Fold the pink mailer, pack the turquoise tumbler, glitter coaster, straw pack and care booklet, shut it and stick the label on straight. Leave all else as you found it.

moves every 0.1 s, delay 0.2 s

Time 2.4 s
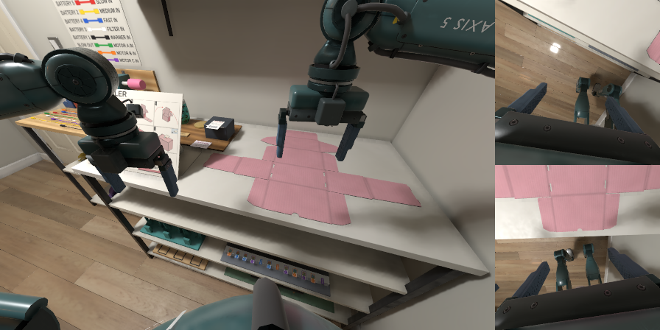C537 R535552319501600499600499491110e600508284 L449567310500600501600500491110e383524277 E505538

hold
E490502
E466506
E438510
E421513
E427512
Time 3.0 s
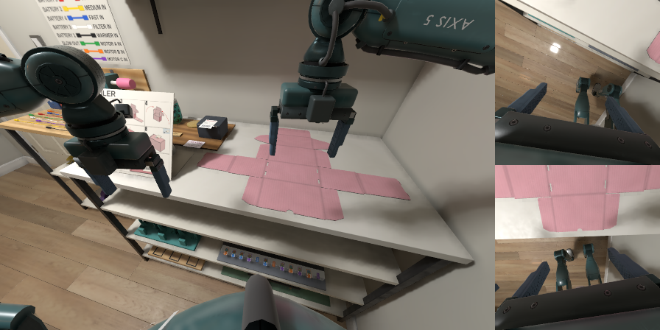C538 R529552321501600500600499498110e596508291 L444567306500600501600500498110e380524269 E501539

hold
hold
hold
hold
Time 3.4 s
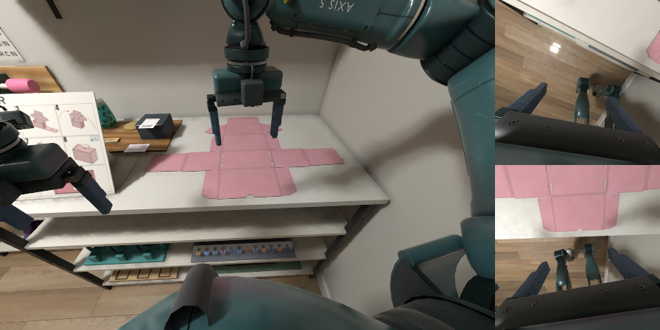C541 R502551325501600500597499525110e575507314 L424566287500600501597500526110e373523234 E485541

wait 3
R500499500 L500499500
R500493500e500493500 L500493500e500493500
R500485500e500485500 L500485500e500485500
R500478500e500479500 L500478500e500479500
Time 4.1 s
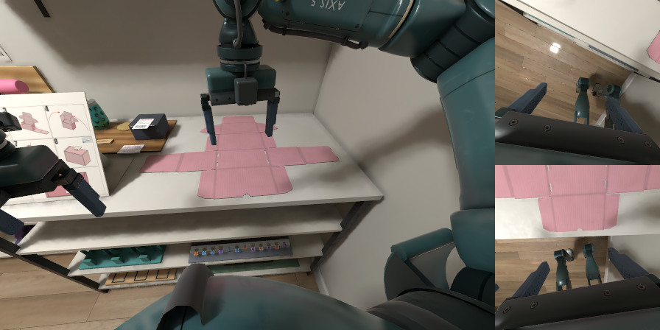C541 R500551325501600500596499527110e574507315 L424566286500600501596500527110e373523232 E485541

R500475500e499477500 L500475500e500477500
R500475500e499477500 L500475500e500477500
R500479500e500478500 L500479500e500478500
R500487500e501484501 L500487500e500484500
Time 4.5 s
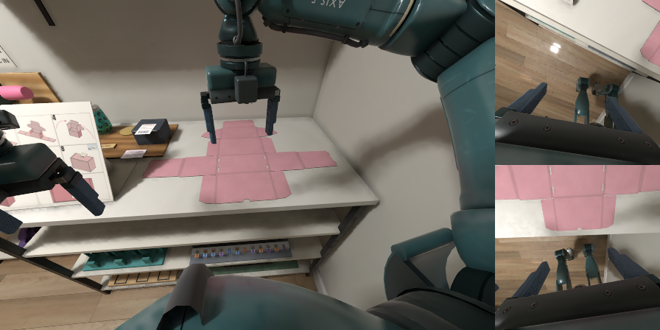C541 R500550325501600500596499527110e574507315 L424565286500600501596500527110e373522232 E485541

Re501493501 L500496500
hold
hold
hold
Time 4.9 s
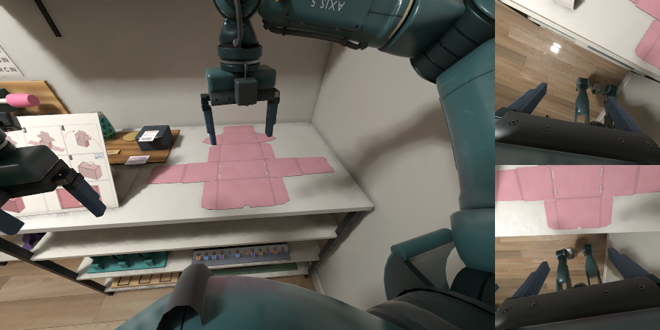C541 R500551325501600500596499527110e574507315 L424566286500600501596500527110e373523232 E485541

hold
B501501500
B502506499
B505512497
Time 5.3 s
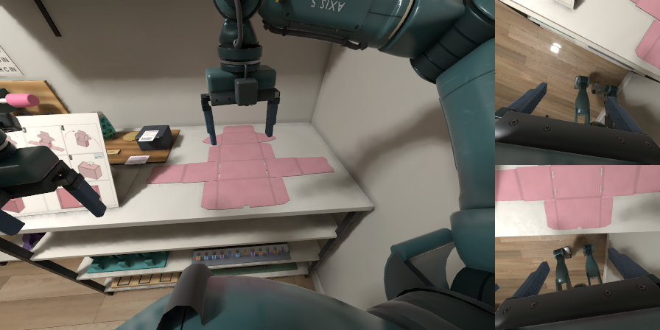C541 R500551325501600500596499527110e574507315 L424566286500600501596500527110e373523232 E485541

B508519496
B511525495
B513530493
B514533492
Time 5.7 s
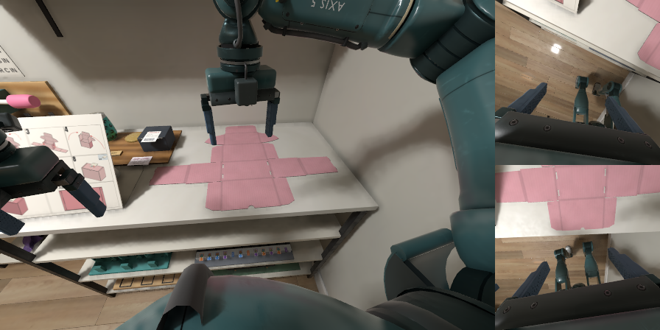C541 R500551325501600500596499527110e573507315 L424566286500600501596500527110e373523232 E485541

B515535492
B515535493
B514533493
B513530493
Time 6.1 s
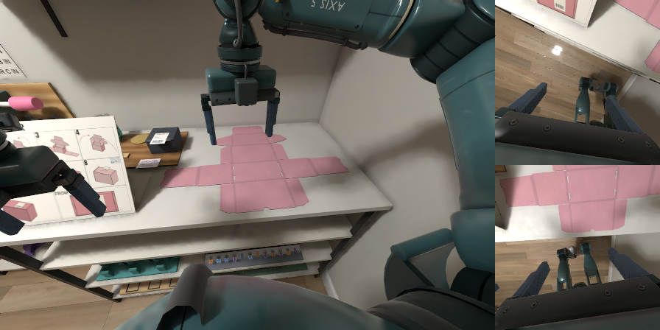C541 R500551325501600500596499527110e575507315 L424566286500600501596500527110e375523231 E485541

B511527494
B509522495
B507516497
B504508498
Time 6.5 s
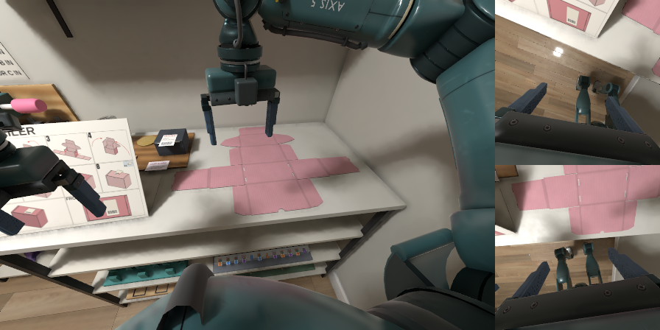C541 R500551325501600500596499527110e575507315 L424566286500600501596500527110e374523231 E485541

hold
hold
hold
hold
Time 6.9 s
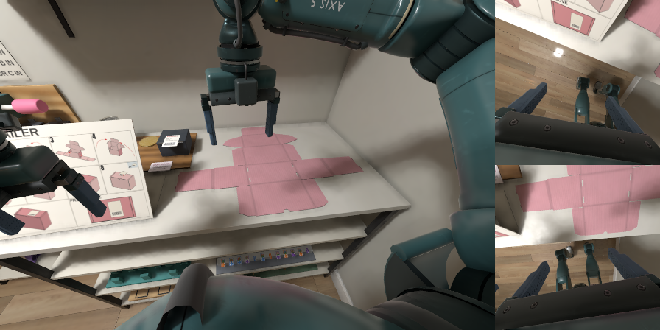C541 R500551325501600500596499527110e574507315 L424566286500600501596500527110e373523232 E485541

hold
hold
R505511499500500500460 L510507508501493501500
R509522498500500500460 L520513515501485502500
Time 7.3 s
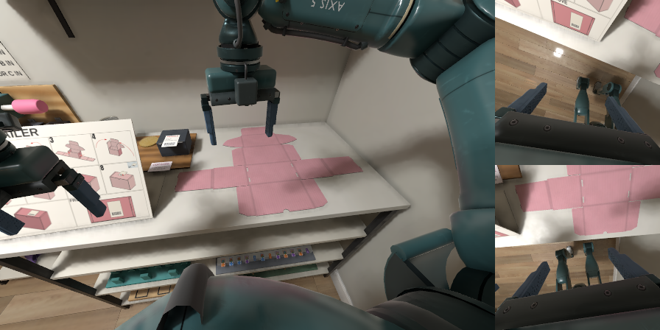C541 R500551325501600500596499527110e574507315 L424566286500600501596500527110e373523232 E485541

R512527499500500500460 L526516519501482502500
R512527499500501501460 L526516519501481502500
R511527498500503505460 L525516518501481502500
R509527499501506509460 L525516519502482502500
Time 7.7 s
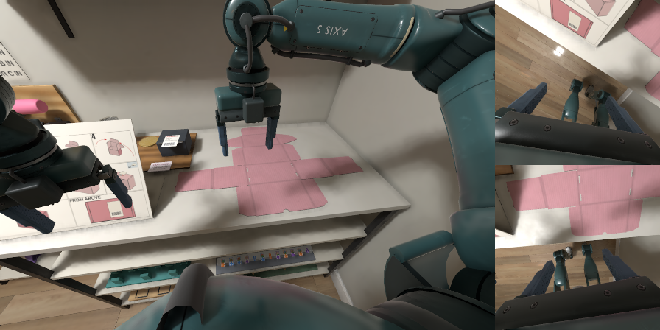C541 R504560324501600500596499527085e577511316 L432571292497600502589502546110e376520240 E485541

R509526499501508512460e531517493 L524516520502482502500e519493531
R509525499501508513460 L522516521502482502500e521493530
R509525499501508513460 L520516523502482502500
R508526499501508512460 L518516524502482502500
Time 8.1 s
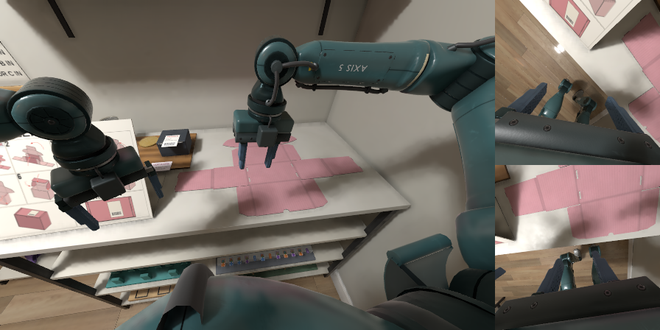C541 R508571324487599502598512518049e588518315 L442578300494600502573503569110e383518255 E485541

R508526499501508512464 L515516527501481501500
R509525499501508512500 L511516529502482501500
R509525498501508513500 L507516530502482502500
R508525497501508513500 L504515531502482502500
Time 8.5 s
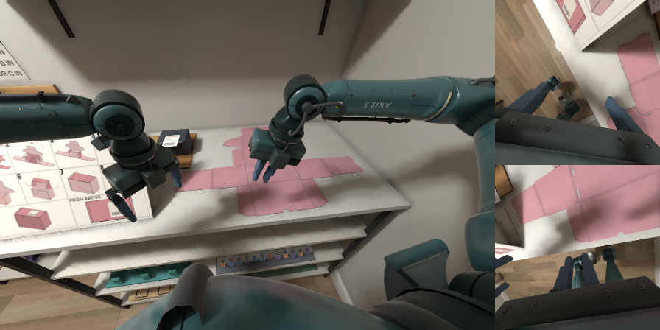C541 R512582323470595506595529507013e601527310 L449585311491600502551504586110e393517267 E485541

R508525496501508512500 L501514532502482502500
R507524495501508512500 L498514531502482502500e519506517
R506524494501508512500 L495513532502482502500e518506515
R505523494501508513500 L493512532501482502500e518508515
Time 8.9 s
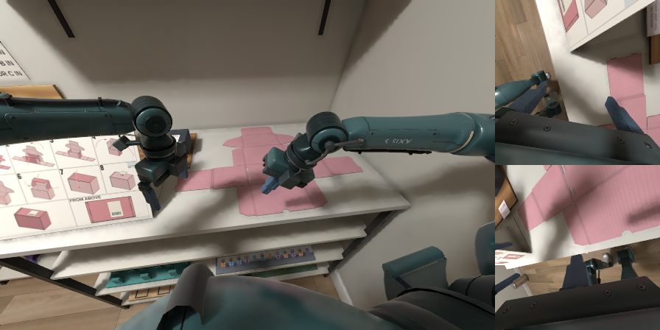C541 R515593322454588512589546497000e613536302 L450591324487599501526503596110e401521276 E485541

R503523497501508513500 L492511532501482502500
R502522501501508512500 L492512531502482502500
R501521501501508512500 L491512532502485502500
R500520499501508512500 L491511532502488502500
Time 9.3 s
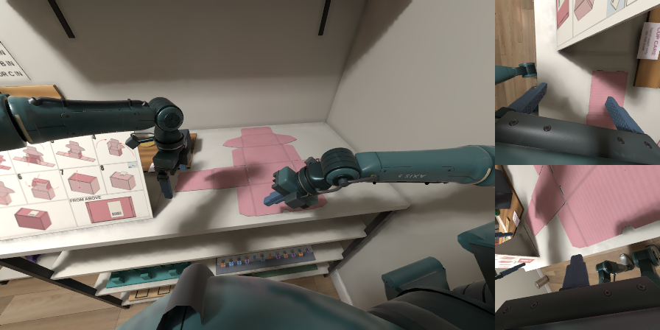C541 R517603320441578519577562488000e620543293 L447596338484599498500502600110e408524283 E485541

R500520495501508512500 L492511532
R501519493501508512500 L492511530501498500500
R501513493501505509500 L495507521
R501508495 L498503510
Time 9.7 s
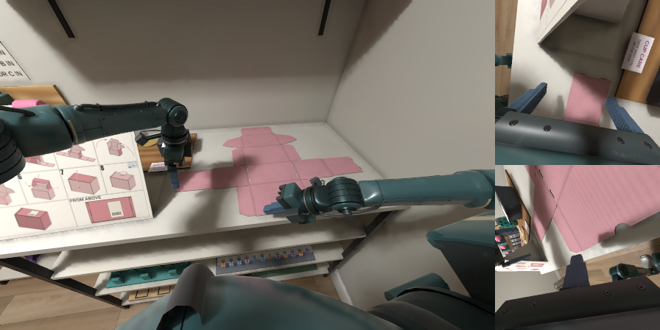C541 R517612319431566528563575480000e623548288 L444601351483598497485500599110e417531288 E485541

R501504497500502502500 L499501504
R501504496500502502500 L499501503
R501505496500501502500 L499501504
R501505496501501502500e502507494 L499501504
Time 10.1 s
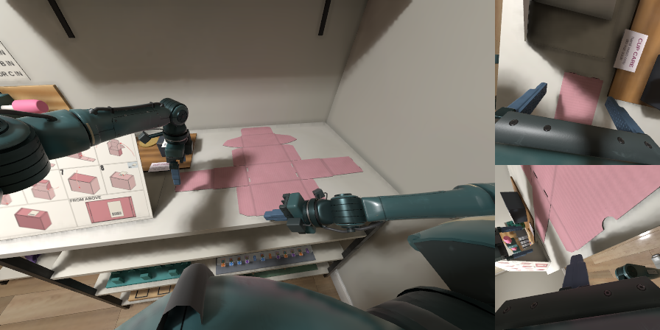C541 R517615316427561531557579477000e625551285 L442603356483599497485500599110e421535290 E485541

R500504496500501503500e503512490 L499501504
R500504495500501503500e505515486 L499501503
R502504496500502502500e503514486 L499501503
R503505493e504512485
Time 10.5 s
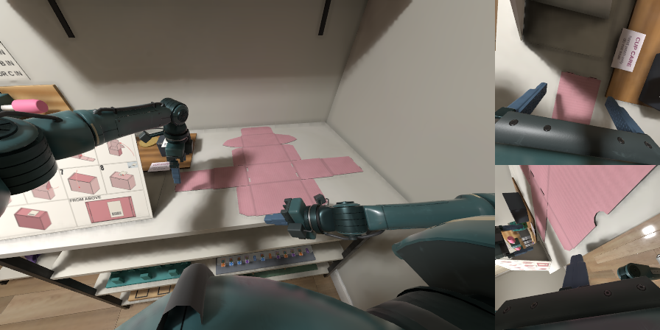C541 R517616315425558532554581477000e626554282 L442603357483599497485500599110e423535291 E485541

R503504488e505511483 L500501501
R504504485e505510481
R504503484e505508480
R504504485e505508479
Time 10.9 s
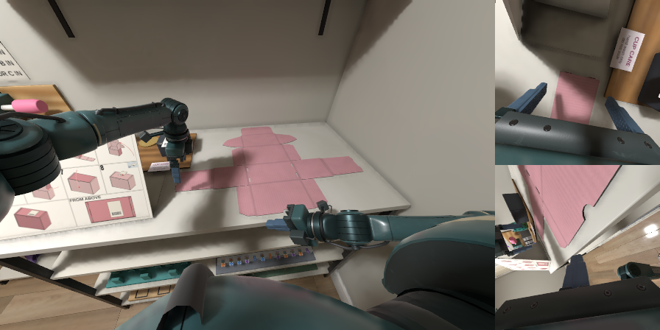C541 R518618311425557534552582476000e627559276 L442603358483599497485500599110e423536291 E485541

R504504485e504508479
R503503487e504506482
R502502493
hold
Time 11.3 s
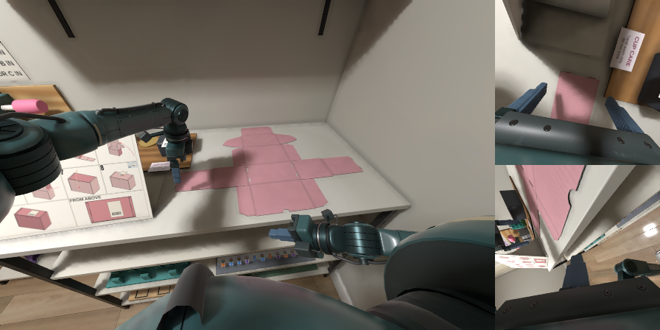C541 R520620304425557534552582476000e629563267 L442603358483599497485500599110e424536291 E485541

hold
hold
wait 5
L499512501
L497525502e504513502
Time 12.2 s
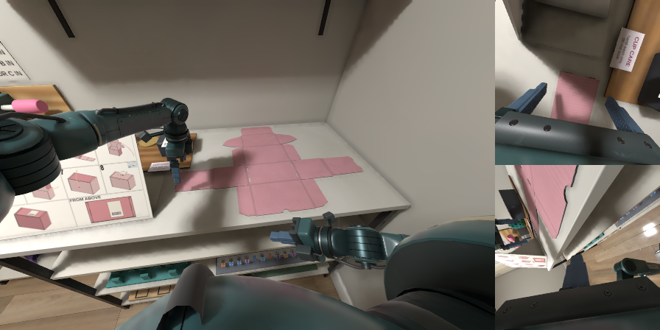C541 R521620303425557534552582476000e630564265 L442603358483599498485500599110e424536291 E485541

L497531502e507515504
L498529501
L500524500
L500517500
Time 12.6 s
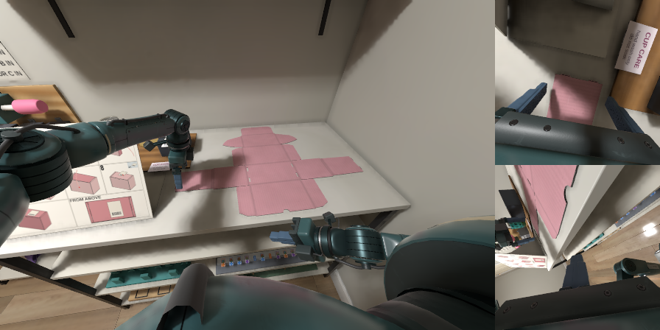C541 R521620303425557534552582476000e630564265 L441613359483599497485500599110e425541292 E485541

L500509500
hold
hold
L500502500
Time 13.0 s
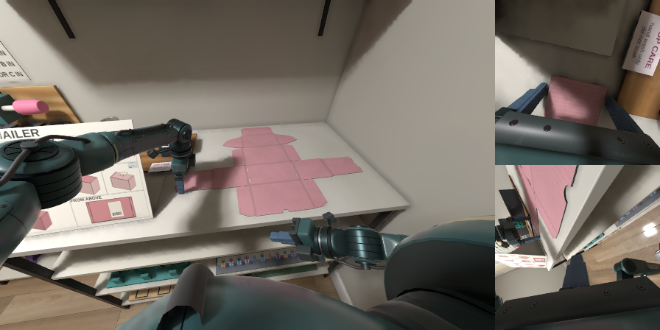C541 R521620304425557534552582476000e630564265 L441619359483599498485500599110e426545292 E485541

L500502500499500500478
hold
L500501499
hold
hold
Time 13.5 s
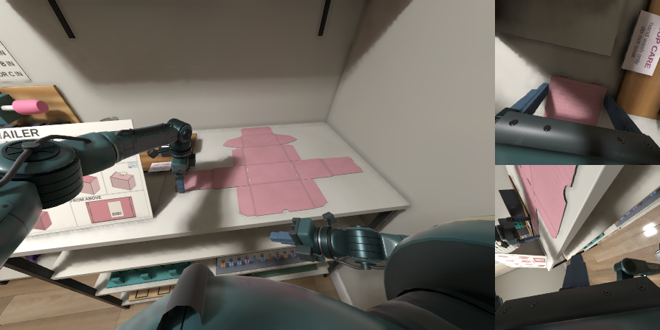C541 R521620303425557534552582476000e630564265 L441619359483599498485500599103e426545292 E485541

hold
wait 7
R498506500 L500500494
R497512501e496519491 L501499488
R496515501e495523488 L501498485500501500500
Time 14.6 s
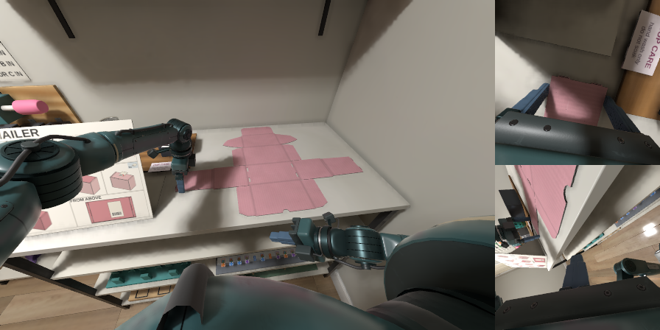C541 R521620303425557534552582476000e630564265 L441619359483599498485500599102e426545292 E485541

R496515500e494521489 L501498485
R496516501e495519490 L501498486499502500500
R497515502e493519490 L501500486
R496512507e493517495 L501501486
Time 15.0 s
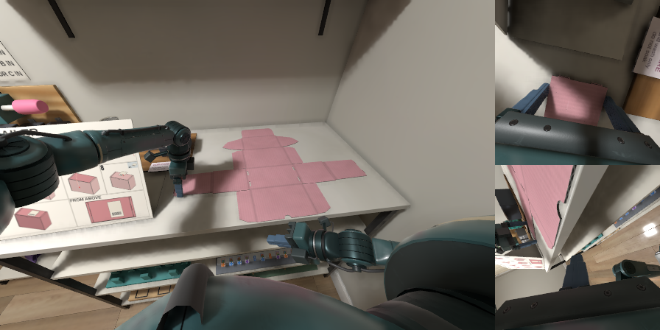C541 R519626304425557534552582476000e628572261 L441618353483598498485499599102e420542290 E485541

R496509511e493514500 L501501486
R495506514501500500500 L501501491
R496506514
R497504509
